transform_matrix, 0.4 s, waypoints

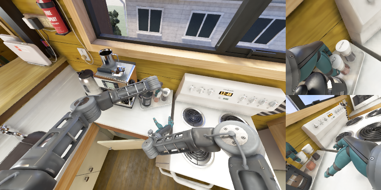R 505 -32 74, 85 32 -43, 35 -94 0, 95, tips 15 -8 124, 21 101 126, 4 103 125, -13 103 122. L 691 47 115, 0 0 -100, -99 14 0, 32, tips 15 -13 125, 14 -74 125, 6 -45 63, -10 -43 55. Base. Camera 229 22 714, 55 17 -82, 30 -95 0
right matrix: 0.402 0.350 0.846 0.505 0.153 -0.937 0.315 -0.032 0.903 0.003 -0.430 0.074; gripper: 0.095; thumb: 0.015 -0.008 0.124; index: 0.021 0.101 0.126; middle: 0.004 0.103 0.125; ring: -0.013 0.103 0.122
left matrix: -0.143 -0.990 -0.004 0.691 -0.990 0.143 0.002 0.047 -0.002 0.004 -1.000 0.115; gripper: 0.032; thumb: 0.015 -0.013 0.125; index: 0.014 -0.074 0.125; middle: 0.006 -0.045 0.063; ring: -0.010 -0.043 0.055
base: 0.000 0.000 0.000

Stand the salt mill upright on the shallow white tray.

right matrix: 0.401 0.346 0.848 0.506 0.148 -0.938 0.312 -0.032 0.904 0.001 -0.427 0.074; gripper: 0.096; index: 0.021 0.103 0.125; ring: -0.012 0.103 0.122
left matrix: -0.143 -0.990 -0.004 0.691 -0.990 0.143 0.002 0.046 -0.001 0.004 -1.000 0.115; gripper: 0.036; thumb: 0.015 -0.009 0.124; index: 0.014 -0.077 0.125
base: -0.001 0.000 0.000
